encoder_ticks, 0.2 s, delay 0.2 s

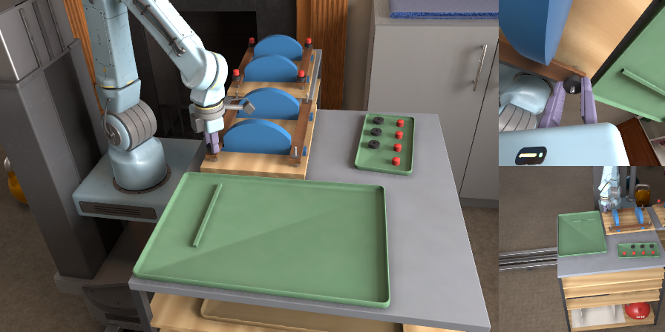R joints 23 -2 2 137 -13 52 104, 325 -98 63, 0 0 -100, 66 -75 0, 25. Torso joints 239. Base. Camera 638 -971 654, -21 79 -58, 98 21 -6
2309,2029,2075,3603,1896,2644,3231,25,239,0,0,2048

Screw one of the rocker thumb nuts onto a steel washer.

2329,2018,2077,3617,1898,2638,3732,0,239,0,0,2048
